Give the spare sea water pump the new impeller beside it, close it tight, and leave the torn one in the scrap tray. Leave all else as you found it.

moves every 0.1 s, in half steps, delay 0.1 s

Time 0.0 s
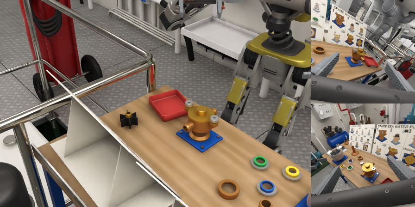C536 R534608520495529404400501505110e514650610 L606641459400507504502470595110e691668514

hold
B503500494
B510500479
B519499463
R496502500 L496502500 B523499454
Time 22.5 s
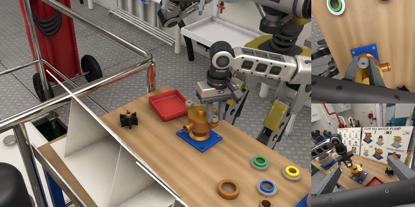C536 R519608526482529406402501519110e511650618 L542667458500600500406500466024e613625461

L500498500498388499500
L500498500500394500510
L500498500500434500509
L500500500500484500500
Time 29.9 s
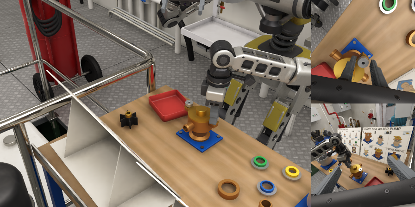C536 R519608526482529406402501519110e511650618 L542666458500600500470500405033e613627461

L500500500500588500500
L500500500500608500500
L500500500500612500500
L500500500498612499500
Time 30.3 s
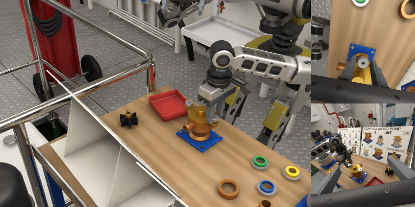C536 R519608526482529406402501519110e511650618 L542666458500600500419500441033e613625461

L500500500500612500500
L500500500500612500500
L501500498500612500500
L500500500500612500500
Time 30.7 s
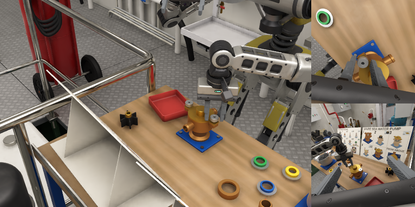C536 R519608526482529406402501519110e511650618 L542666458500600500402500520033e613622460

L500500500500612500500
L500500500500612500500
L500500500500612500500
L500500500500612500500
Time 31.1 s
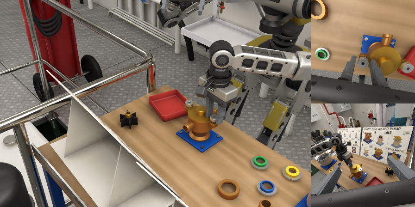C536 R519608526482529406402501519110e511650618 L542666458500600500458500591033e614620459

L500500500500614500500
L500500500500614500500
L500500500500612500500
L500500500500612500500
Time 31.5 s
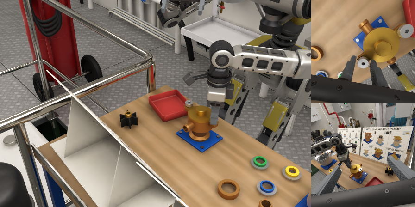C536 R519608526482529406402501519110e511650618 L542666458500600500539500592033e614618459

L500498500500612500500
L500498500500612500500
L500500500500612500500
L500502500501612498500
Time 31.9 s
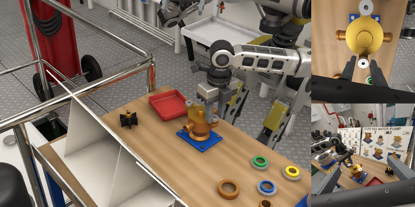C536 R519608526482529406402501519110e511650618 L542666458500600500591500542033e614617458

L500500500501612498500
L500500500500612500500
L500500500500612500500
L500500500500612500500
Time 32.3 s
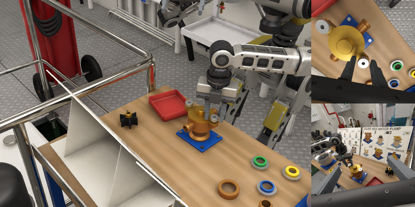C536 R519608526482529406402501519110e511650618 L542666458500600500592500461033e614615458

L500500500500612500500
L500500500500612500500
L500500500500604500500
L500500500500566500500
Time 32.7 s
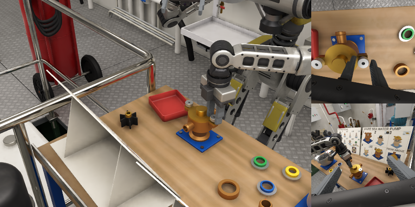C536 R519608526482529406402501519110e511650618 L542666458500600500534500406033e614614458

hold
hold
L500500500500500500467
hold
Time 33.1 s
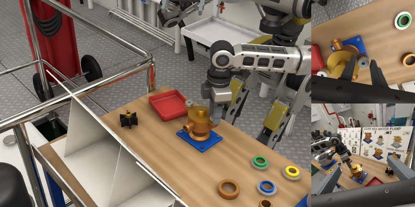C536 R519608526482529406402501519110e511650618 L542666458500600500515500401031e614614458

hold
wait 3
L500500500500454500500
L500498500500408500500
L500498500500392500500
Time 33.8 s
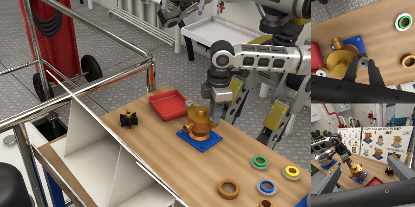C536 R519608526482529406402501519110e511650618 L542666458500600500528500404024e614614458

L500498500500392500500
L500498500500390500500
L500498500500388500500
L500498500500390500500
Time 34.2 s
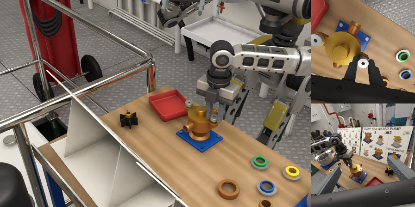C536 R519608526482529406402501519110e511650618 L542666458500600500589500454024e614615458

L500498500500390500500
L500496500500390500500
L500496500500390500500
L500496500500390500500e496510502
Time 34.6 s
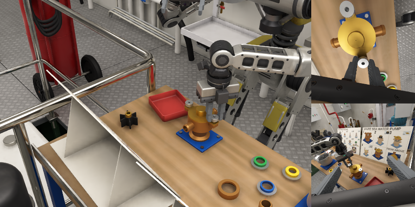C536 R519608526482529406402501519110e511650618 L542666458500600500594500533024e614616458

L500496500500390500500
L500496500500390500500
L498496499500390500500
L498496499500390500500
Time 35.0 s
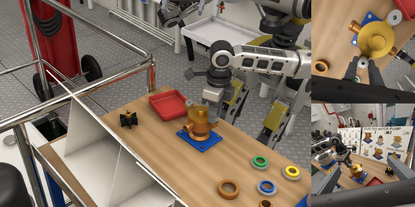C536 R519608526482529406402501519110e511650618 L542666458500600500541500591024e614618459

L498496499499390502500
L498494499499388502500
L498494499500388500500
L498494499500390500500
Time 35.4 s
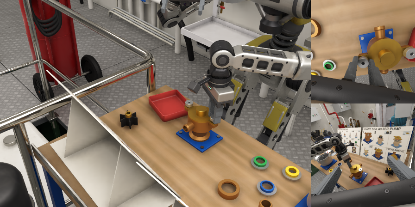C536 R519608526482529406402501519110e511650618 L542666458500600500461500592024e614620459

L498494499499390502500
L498494499499390502500
L500498500500390500500
L500500500500390500500
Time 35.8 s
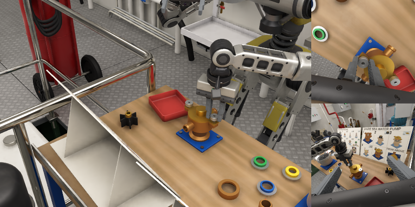C536 R519608526482529406402501519110e511650618 L542665458500600500406499534024e614621459

L500502500501398498500
L502502501501436498500
L500500500500476500500
L500500500
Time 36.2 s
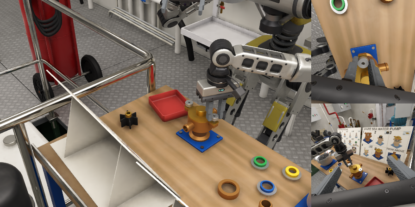C536 R519608526482529406402501519110e511650618 L542665458500600500405500468024e613623460

hold
L500498500
L500486500
L500476500
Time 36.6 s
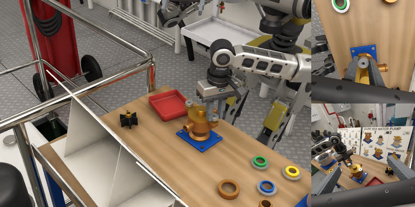C536 R519608526482529406402501519110e511650618 L542665458500600500406500466024e613623460

L500482500
L500494500
hold
hold
L506498494500508500500
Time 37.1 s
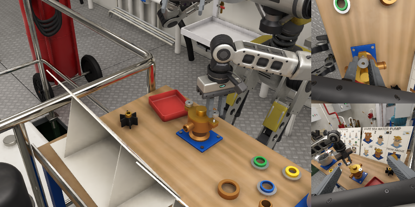C536 R519608526482529406402501519110e511650618 L542662458500600500406500466024e613621460

L511498485500516500500
L519500476500524500500
L523500469500532500500
L526500464500536500500
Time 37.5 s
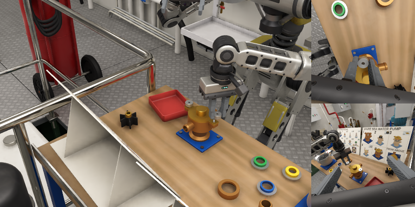C536 R519608526482529406402501519110e511650618 L544662455500600500403500476024e615621459

L526500464500536500500
L527500465500536500500
L526502467498538499500
L524508467498538499500
